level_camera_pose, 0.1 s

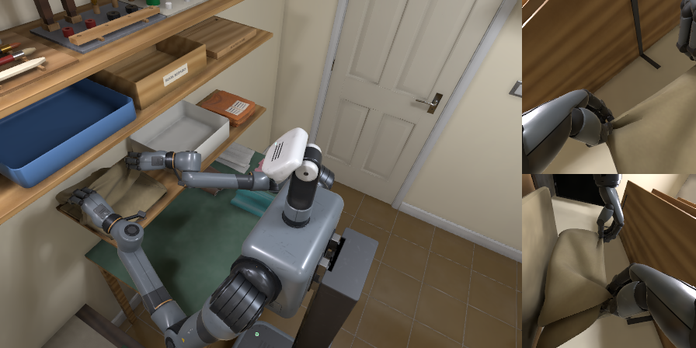R -419 864 891, -81 35 47, -58 -49 -65, 0, tips 17 46 123, 25 63 124, 6 60 126, -13 54 121. L -528 862 701, -80 39 46, 34 92 -18, 0, tips 17 -53 118, 25 -66 124, 6 -63 124, -14 -61 121. Base. Camera 1365, 5 71 70, 100 -7 0
R395716473419535547442451435000t500500500i500500500m500500500r500500500 L368715425420539546534592482000t500500500i500500500m500500500r500500500 B500500500

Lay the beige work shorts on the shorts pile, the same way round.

R398719471421541545439452437000t505531483i498482493m500488495 L371718424421543545537590479000t504485491i499516494m500509496
